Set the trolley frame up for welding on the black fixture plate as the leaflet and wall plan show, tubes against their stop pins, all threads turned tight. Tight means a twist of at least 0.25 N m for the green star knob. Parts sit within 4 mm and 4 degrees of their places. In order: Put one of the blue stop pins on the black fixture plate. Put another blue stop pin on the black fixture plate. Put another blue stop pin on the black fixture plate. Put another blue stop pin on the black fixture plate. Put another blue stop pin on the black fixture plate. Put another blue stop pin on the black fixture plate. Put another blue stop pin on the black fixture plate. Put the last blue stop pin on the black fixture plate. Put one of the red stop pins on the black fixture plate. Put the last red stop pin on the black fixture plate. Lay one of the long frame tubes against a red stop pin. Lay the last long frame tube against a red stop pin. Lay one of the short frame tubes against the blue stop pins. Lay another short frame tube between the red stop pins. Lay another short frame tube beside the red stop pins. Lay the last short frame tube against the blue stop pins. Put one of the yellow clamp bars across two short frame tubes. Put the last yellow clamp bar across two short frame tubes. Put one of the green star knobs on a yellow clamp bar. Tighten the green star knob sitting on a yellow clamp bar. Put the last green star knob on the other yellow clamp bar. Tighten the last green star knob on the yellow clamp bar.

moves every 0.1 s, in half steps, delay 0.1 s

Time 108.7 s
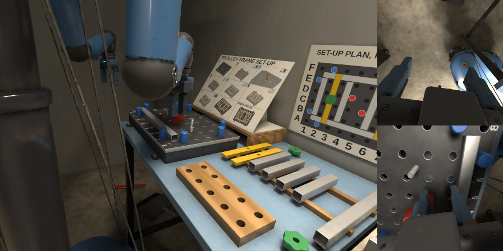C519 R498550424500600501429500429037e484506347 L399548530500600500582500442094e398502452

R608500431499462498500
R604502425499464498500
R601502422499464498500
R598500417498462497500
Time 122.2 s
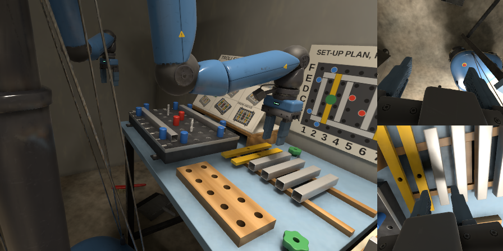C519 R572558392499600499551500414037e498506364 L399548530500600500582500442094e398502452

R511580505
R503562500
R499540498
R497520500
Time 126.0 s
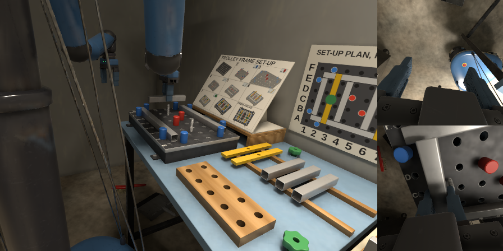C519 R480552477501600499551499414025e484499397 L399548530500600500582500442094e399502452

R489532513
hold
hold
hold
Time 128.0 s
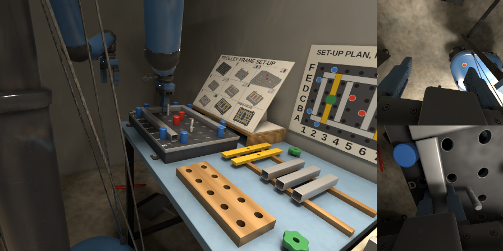C519 R478564479500600500551500414025e484498400 L399548530500600500582500442094e398502452

R498502501
R498502501
hold
hold
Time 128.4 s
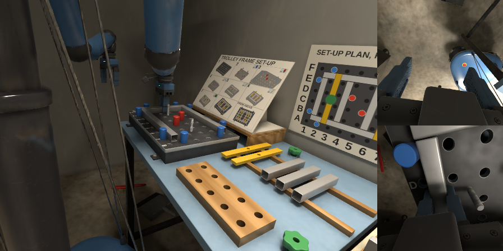C519 R478564480500600500551500414025e484498400 L399548530500600500582500442094e399502452

R500498500
hold
hold
hold
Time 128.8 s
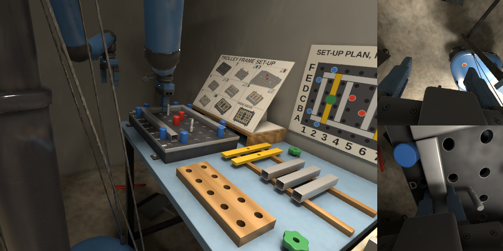C519 R478564480500600500551500414025e484498400 L399548530500600500582500442094e398502452

R498500501500500500512
hold
R498502501
hold
R500500500
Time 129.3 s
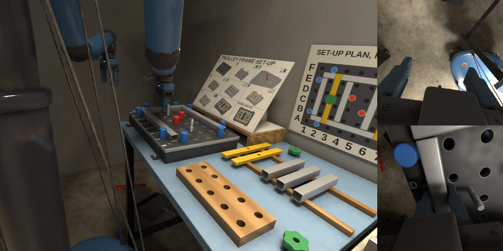C519 R478564480500600500551500414036e483498401 L399548530500600500582500442094e398502452

R500480500
R500454497
R517428485
R536412469
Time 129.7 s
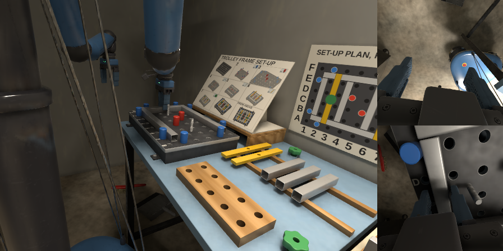C519 R478559480500600500551500414037e483498400 L399548530500600500582500442094e398502452

R561432448
R584464429
R595488416
R595498413
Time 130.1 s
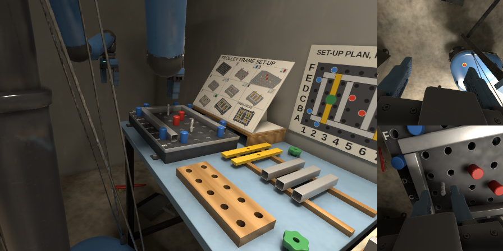C519 R490545469500600500551500414037e488502391 L399548530500600500582500442094e398502452

R594502412
R591502411
R590500410
R591500407
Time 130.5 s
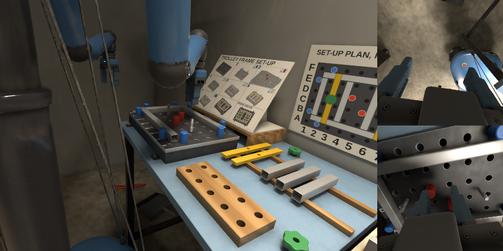C519 R513544448500600501551501414037e491506372 L399548530500600500582500442094e399502452

R589502405
R588502407
R587502405
R584502402
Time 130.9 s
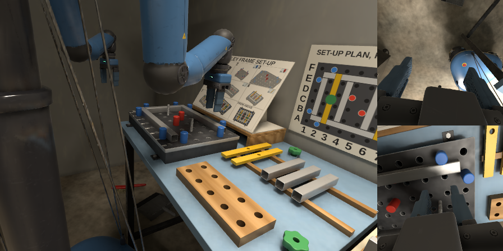C519 R530544430500600501551501414037e489507365 L399548530500600500582500442094e398502452

R583500403
R582500401
R580502400
R579502398
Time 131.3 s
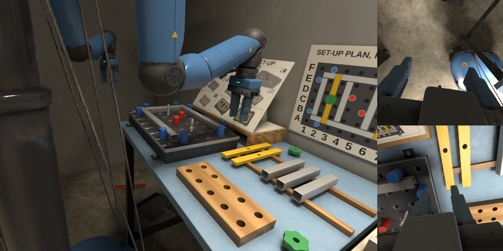C519 R551544406500600501551501414037e488507361 L399548530500600500582500442094e398502452

R578500396
R575502396
R561512414
R541524441497500500500
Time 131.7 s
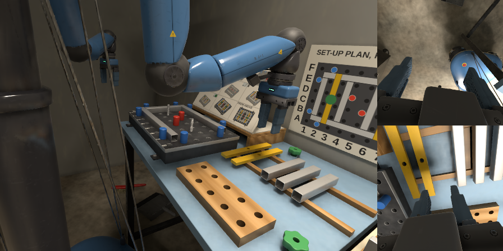C519 R565544386500600501551501414037e492507362 L399548530500600500582500442094e398502452

R521522468
R509510489
hold
hold
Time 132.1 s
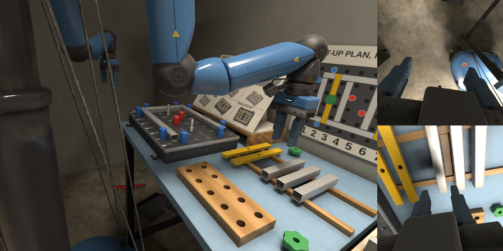C519 R571548378500600500551500414037e495507362 L399548530500600500582500442094e398502452

R510510507
R524526512
R527552513
R524572512
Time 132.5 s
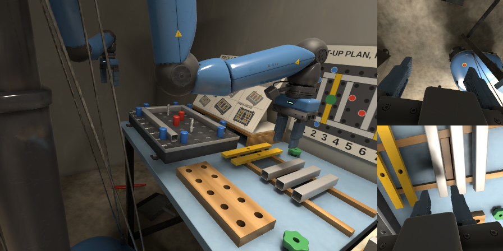C519 R574551380500600500551500414037e497507363 L399548530500600500582500442094e398502452

R516580508
R505576504
R500558500
R500536500
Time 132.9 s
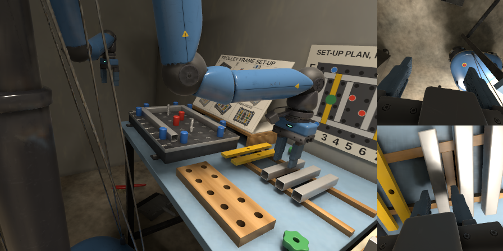C519 R577568381499600500551500414037e500506363 L399548530500600500582500442094e399502452

R500516500
hold
hold
R500500500
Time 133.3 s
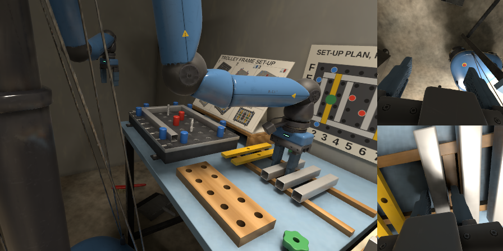C519 R577573382500600500551500414037e500506363 L399548530500600500582500442094e398502452

R500500500500500500477
hold
hold
hold
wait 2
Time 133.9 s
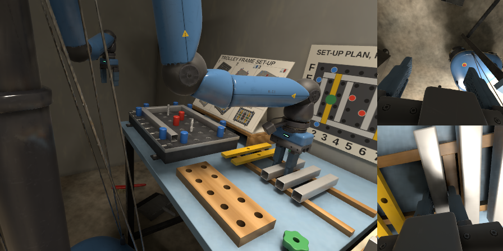C519 R577573382500600500551500414025e500506363 L399548530500600500582500442094e398502452

R500498500
R500484500
R498466501
R490440507
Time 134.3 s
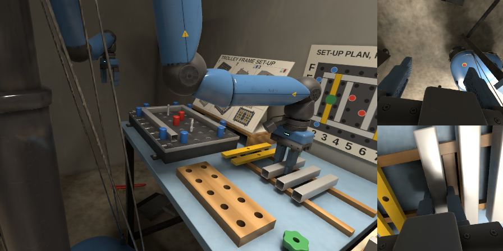C519 R577571382500600500551500414025e500506363 L399548530500600500582500442094e398502452

R479420518
R454420538
R429428559
R414446572
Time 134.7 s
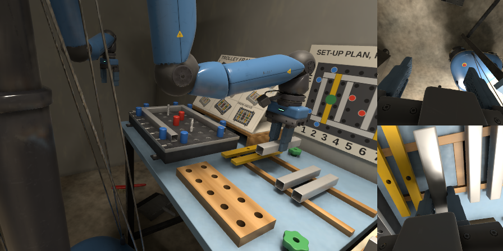C519 R570555388500600500551499414025e496507363 L399548530500600500582500442094e399502452

R407464580
R403480580
R401488582
R402494583
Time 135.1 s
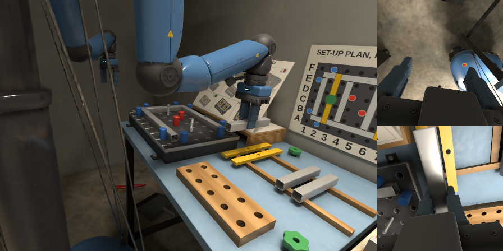C519 R549547405500600499551499414025e487507360 L399548530500600500582500442094e398502452

R402498583
R401500584
R401500584
R401500584
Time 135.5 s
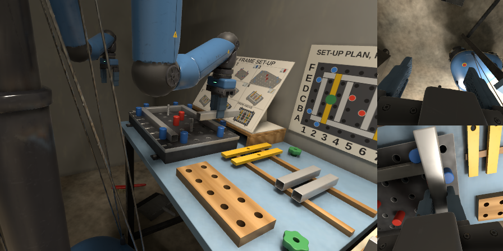C519 R528547424501600499551499414025e485507359 L399548530500600500582500442094e399502452

R401500584
R401500584
R401502584
R401510584
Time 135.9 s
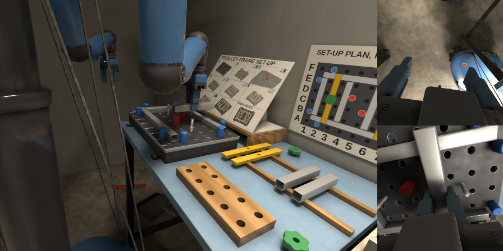C519 R506547442501600499551499414025e488507366 L399548530500600500582500442094e399502452

R409520579
R433534558
R462544533
R485530513
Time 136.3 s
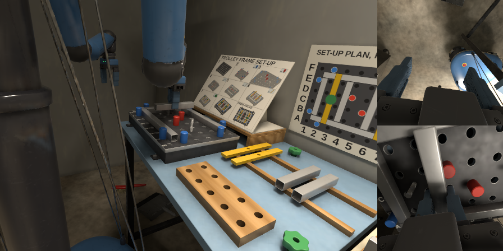C519 R489553457500600499551499414025e487506378 L399548530500600500582500442094e399502452

hold
hold
hold
hold
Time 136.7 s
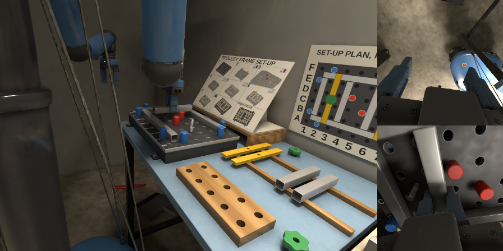C519 R488556457500600500551500414025e487505378 L399548530500600500582500442094e398502452

R500502500502500499500
R500504500
R500506497
R500508497
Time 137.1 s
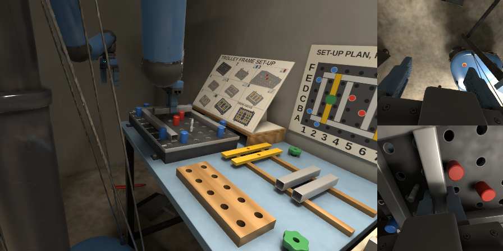C519 R488557458500600500551500414025e487506378 L399548530500600500582500442094e398502452

R500508497
R502508499
R502510499
R502510499
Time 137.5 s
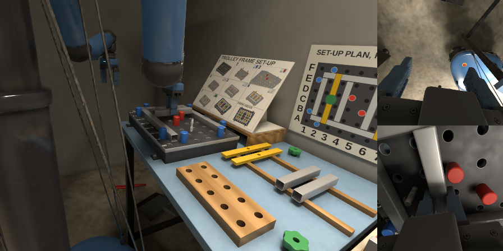C519 R488560457500600500551500414025e487506377 L399548530500600500582500442094e398502452

R500508497
R499508498
R499508498
R502508499
